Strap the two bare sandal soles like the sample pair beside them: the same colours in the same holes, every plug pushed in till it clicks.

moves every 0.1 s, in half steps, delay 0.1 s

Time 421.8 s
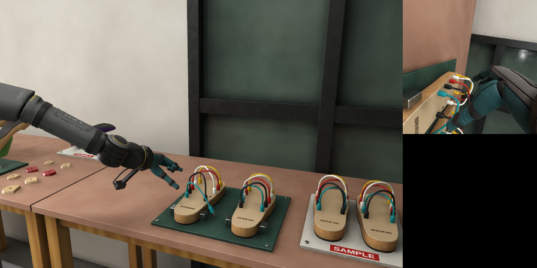C515 R481585464578563503505488599058t513491604i513587604m505537563e380519415

R540466480499530508500t500512500i500486500
R546464478501534512500t500513500i500486500
R547470476502536513500t500513500i500487500
R544482475503534515500t500512500i500488500
R539494476503532518500t500509500i500493500
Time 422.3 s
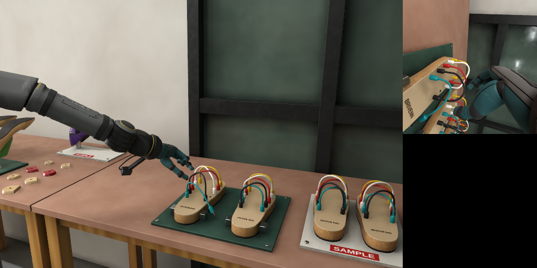C515 R490579459571569485530489595022t513514605i513561605m505537563e389513408

R536502478504530519500t500509500i500496500
R532508479504528519500t500503500i500497500
R527512480505526521500t500504500
R526514481507524522500t500510497i501489497m500500499
R526516481508522524500t500502500i500499500m499500500
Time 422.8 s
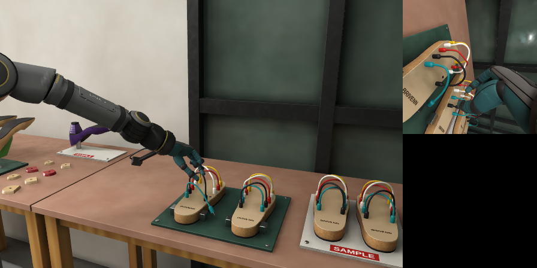C515 R497580454556579473551493586009t513523605i513554605m505537562e402510402

R526516481511522524500t501512497i502489497m500500499
R524518482513520528500t502522491i504480491m500500497
R523518483514518529500t499497501i499504501m500500501
R522518486516514528500m500500501
R519520489517512527500
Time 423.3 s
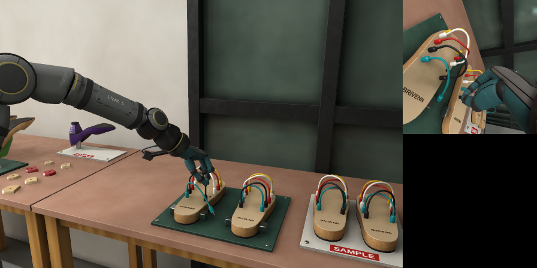C515 R501584450537589473564497577000t513535602i514543602m505537561e410511399

R516528491515508521500
R510536493511504514500
R505538496506502508500
R502532499
R500520500
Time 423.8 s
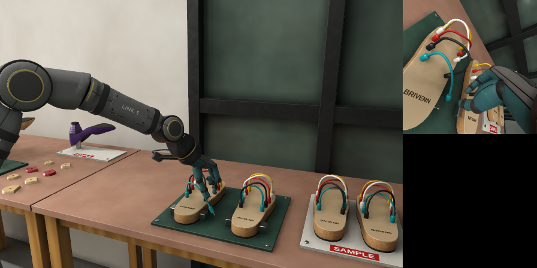C515 R504590448521596480569500573006t512526605i513553605m505537562e418514397

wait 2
R500500500
hold
R500502500
R500510500
R500518503
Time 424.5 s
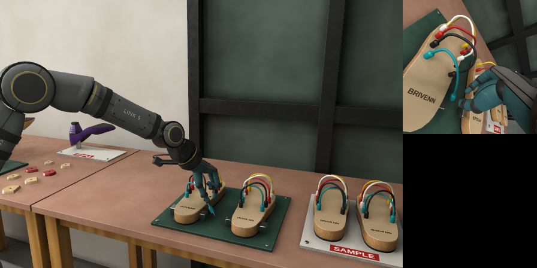C515 R504593448521596480569500573007t512526605i513553605m505537562e419514398

R496524505
R495524506t500504500i500498500
R493520508t500506500i500496500
R493516508
Rt500506500i500496500
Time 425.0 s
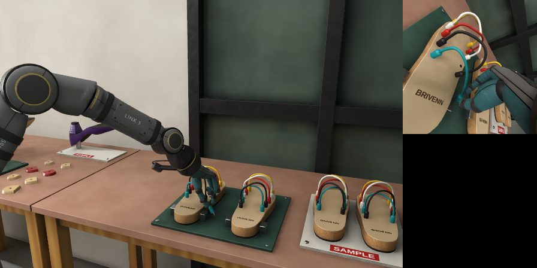C515 R503598449521596480569500572003t512528605i513551605m505537562e419515399

Rt500505500i500496500
Rt500505500i500496500
Rt500506500i500495500
Rt500507499i501494499
Rt500508499i501493499
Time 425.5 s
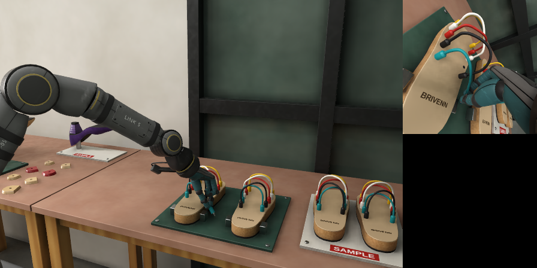C515 R502599450521596480569500573000t513533606i513548606m505537562e419516400

Rt500509498i501493498
R500498500t501519494i503482494m500500498
R501486502501500502500t503528488i505473488m500500497
R502470503504500505500t503531486i505470485
R504446505507498510500i505471485m500500497
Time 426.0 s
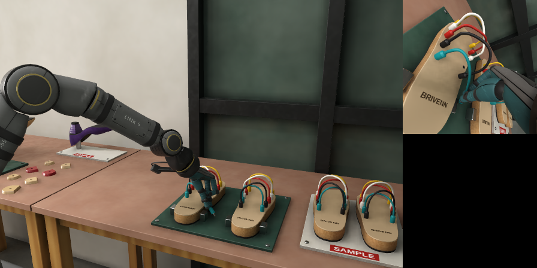C515 R502598450521596480569500573000t514534606i515546606m505537561e419516400

R503432508511496514500
R512434516517492523500m500500497
R521446529521490529500
R530466545527488533500m500500497
R532484553530488537500
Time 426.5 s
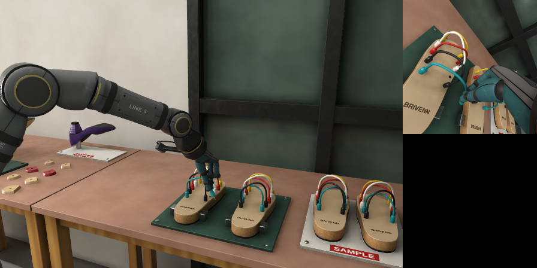C515 R504585454506599491565503576000t513535606i513546606m505537557e426517393

R524502549532486541500m500500498
R511514539534486542500m500500498
R496524525536486543500
R487528517535486541500m500501498
R486528508528488534500
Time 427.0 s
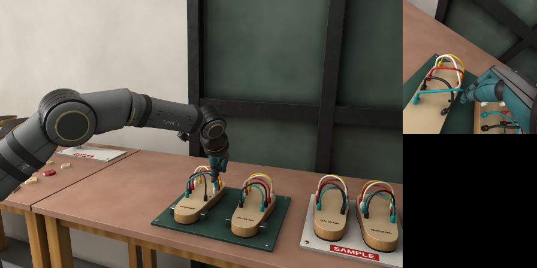C515 R506587464475596514556503583000t513536605i514545606m505537554e441531392

R489524506521492525500
hold
R497506502505498506500
R498502501
hold
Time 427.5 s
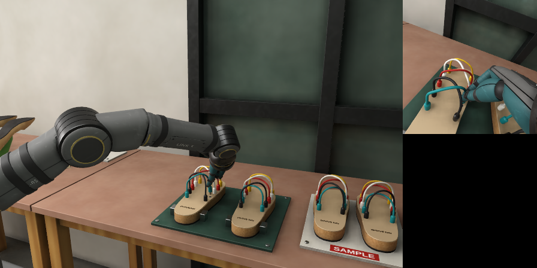C515 R504590465461589523552501586000t513536605i514545606m505538553e445536390

hold
R500504497
R501508494
R499510496
R500512497
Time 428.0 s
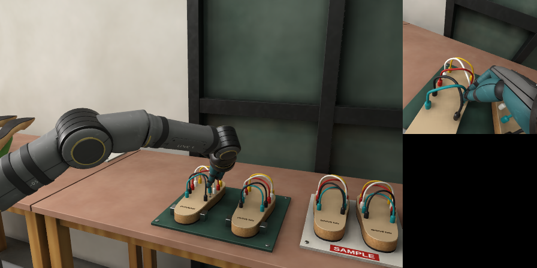C515 R504591464460589523552501586000t513536605i514545606m505538553e445536390

R500512500
R503514500
hold
hold
Rt503529487i506473486
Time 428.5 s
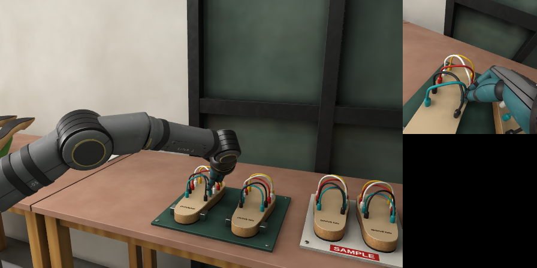C515 R504593464461589523552501586000t513536605i514545606m505538553e446537390

Rt502523491i504478490
Rt501518494i503483494m500499501
R500508500t500512496i502489496m500499503
R502510499t500513496i502487496
R502514499t500515495i502486495m500499503
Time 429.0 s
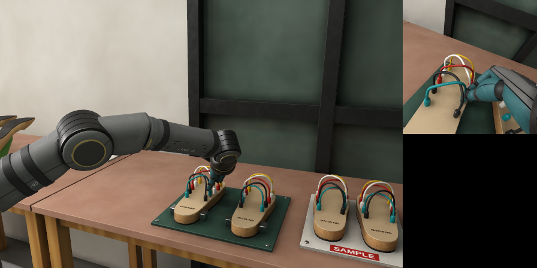C515 R504593464461589523552500586000t513536606i514545606m505537554e446537390

R502520499t500517494i502485494
R500522500t500514496i502488496
R500522500t500513496i502490497m500500501
Rm500500502
hold
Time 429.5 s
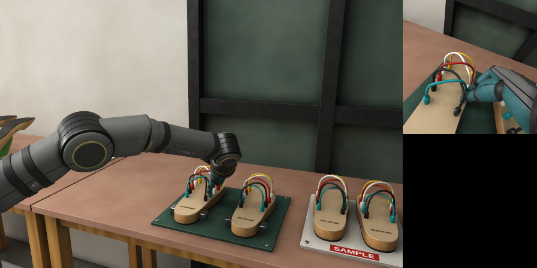C515 R504595464461589523552500586000t514535606i514545606m505537557e446538390

hold
R500506500
R500502500t499508498i500494498m500500501
R500500500t499499499i499501499m500500503
R500498500t499493499i499506500m500500504
R506496495t499492498i499508499
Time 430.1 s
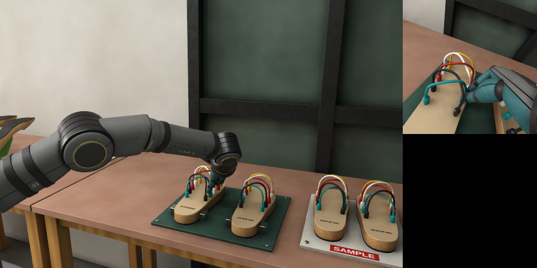C515 R504594464461589523552501586000t513533606i514545606m505537560e446538390

R513488491t500493497i499508498
R524470485t500496499i499508497
R533450481t500499500i499506497
R527444483i500502500
R519452489i500499502
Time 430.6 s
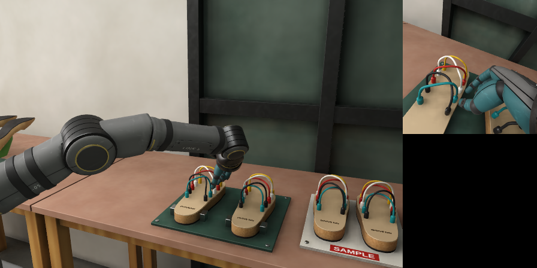C515 R509587461460589523552501586006t513526604i513554603m505537562e447540390

R510468493i500498502
hold
R500496500i500498500
hold
hold
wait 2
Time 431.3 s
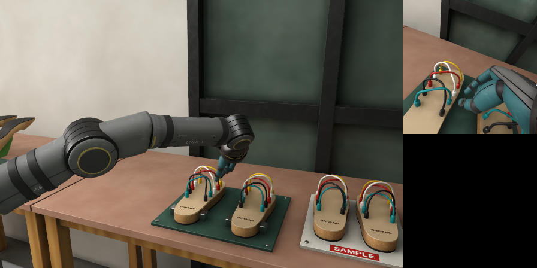C515 R510583460460589523552501586005t513527604i513552605m505537562e447541391

R496494495t500494500i500506500
R494486489t500488500i500512500
R491476477t500483500i500517500
R487468469t500482500i499518500
R484462465t500481500i499518500
R483460463t500481500i500518500
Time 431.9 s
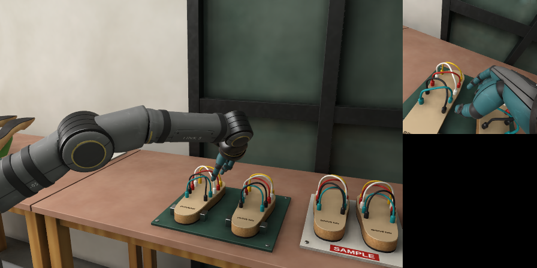C515 R509580457461589523552501586028t513511605i513568605m505537562e446536388

R483460463500500500500t500484498i500515498
R484460462t500490498
R483460463t500495499
R482460461
R482460461
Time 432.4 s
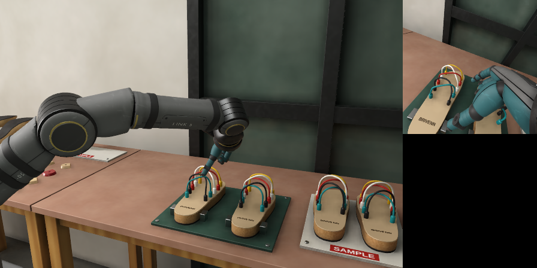C515 R505572449461589523552500585060t512490603i512588604m505537562e441527382

R483460463
R484460462
R483460463
R484460462
R483460463
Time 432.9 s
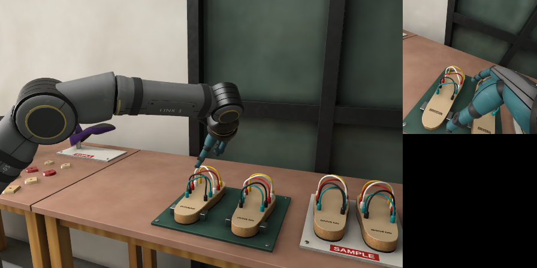C515 R502563440461589523552500585061t513489603i512589604m505537562e436521378

R483460463
R484462465
R486468471
R492476479
R494486489
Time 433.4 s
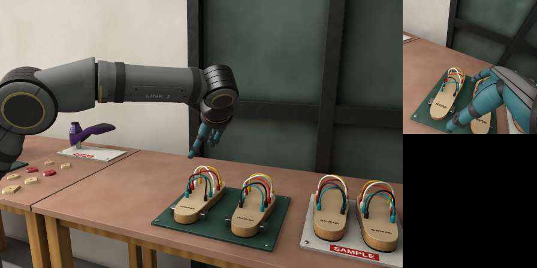C515 R498554431461589523552501585061t513489603i512589604m505537562e430516374

hold
hold
hold
hold
hold
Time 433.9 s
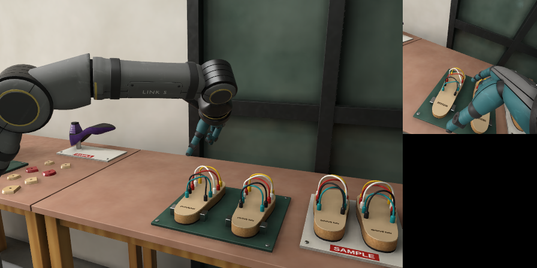C515 R498553430461589523552501586061t513489603i512589604m505537562e430516374

hold
hold
hold
hold
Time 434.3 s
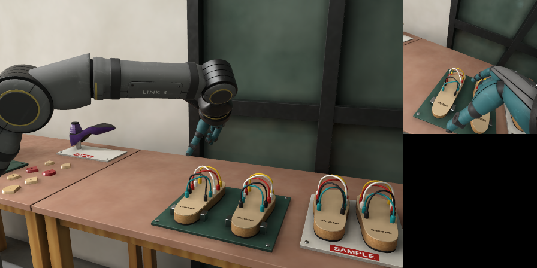C515 R498553430461589523552501586061t513489603i512589604m505537562e430516374

R500500500
hold
hold
hold
hold
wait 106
done
